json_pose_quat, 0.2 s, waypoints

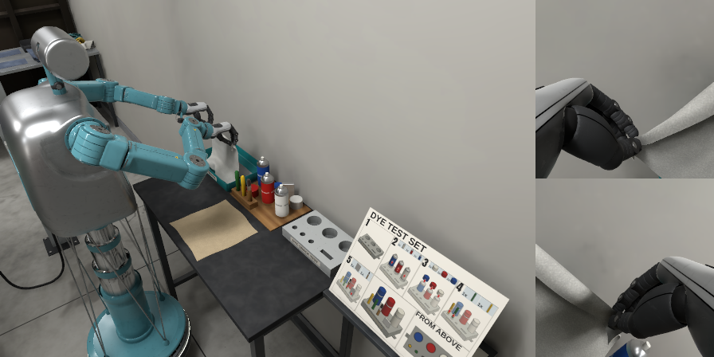R 588 -32 199, 42 -1 -91, 91 -2 42, 0, tips 17 42 125, 21 56 125, 5 53 127. L 599 170 211, 42 -1 -91, -91 1 -42, 0, tips 17 -39 123, 21 -53 124, 5 -46 125. Base. Camera -138 -1323 1038, 47 67 -57, 80 -60 -4
{"right": {"position": [0.588, -0.032, 0.199], "rotation": [0.154, 0.697, 0.684, 0.151], "gripper": 0.000, "thumb": [0.017, 0.042, 0.125], "index": [0.021, 0.056, 0.125], "middle": [0.005, 0.053, 0.127]}, "left": {"position": [0.599, 0.170, 0.211], "rotation": [0.150, -0.685, 0.696, -0.154], "gripper": 0.000, "thumb": [0.017, -0.039, 0.123], "index": [0.021, -0.053, 0.124], "middle": [0.005, -0.046, 0.125]}, "base": [0.000, 0.000, 0.000]}

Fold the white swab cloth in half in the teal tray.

{"right": {"position": [0.601, -0.033, 0.188], "rotation": [0.157, 0.697, 0.683, 0.154], "thumb": [0.017, 0.061, 0.117], "index": [0.020, 0.048, 0.121], "middle": [0.005, 0.044, 0.123]}, "left": {"position": [0.611, 0.170, 0.200], "rotation": [0.152, -0.681, 0.698, -0.158], "thumb": [0.017, -0.050, 0.118], "index": [0.021, -0.047, 0.121], "middle": [0.005, -0.040, 0.122]}}
